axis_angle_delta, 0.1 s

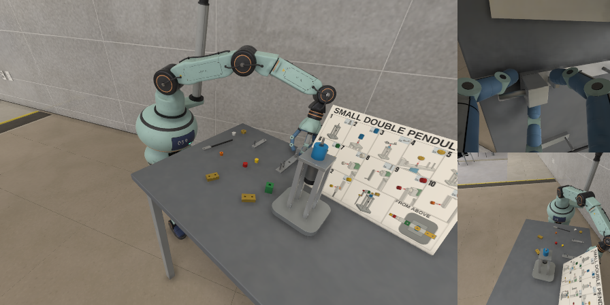R 568 247 28, 0 -34 -94, -48 -82 30, 44, tips 0 -30 147, 26 15 147, -26 15 147. Base. Camera 877 -546 529, -57 61 -56, 71 70 4

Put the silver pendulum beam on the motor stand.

position: 0.0 0.0 0.0; rotation: 0.87 -0.30 0.40 0.1; gripper: 3.8; thumb: 0.0 0.6 0.0; index: -0.5 -0.3 0.0; middle: 0.5 -0.3 0.0
